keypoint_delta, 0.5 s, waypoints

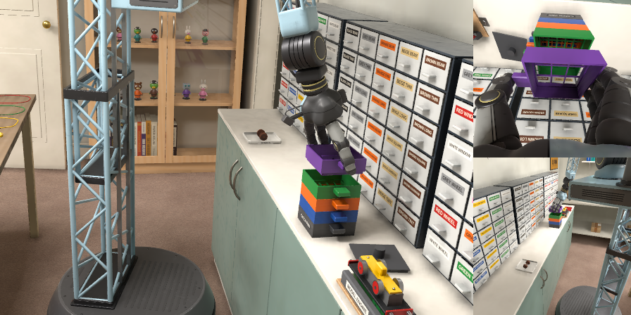R 278 460 1298, 40 92 7, -21 1 98, 142, tips 0 -83 177, 30 82 179, 0 81 179, -30 81 179. Camera 674, 2 35 94, 100 -6 0

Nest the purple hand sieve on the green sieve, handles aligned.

R498518502495501515502499486t500514503i500493502m500493502r500492502
